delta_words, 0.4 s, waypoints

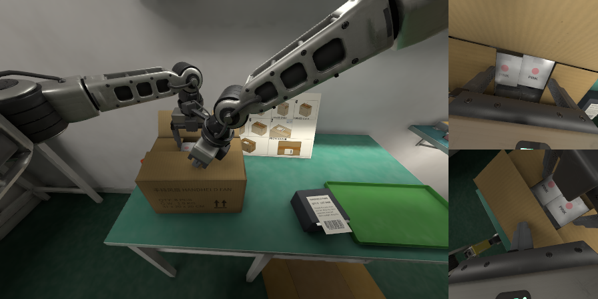R -76 307 287, -45 88 17, 34 -1 94, 0. L -92 323 391, 0 100 0, 100 0 1, 110. Base. Head 0 42. Camera 525, 0 67 74, 100 0 0

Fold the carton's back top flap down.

R right 1 down 5 near 4 tipnear 1 tipright 1 open 3 L up 40 away 6 tipaway 0 open 1 B500500500 E499500
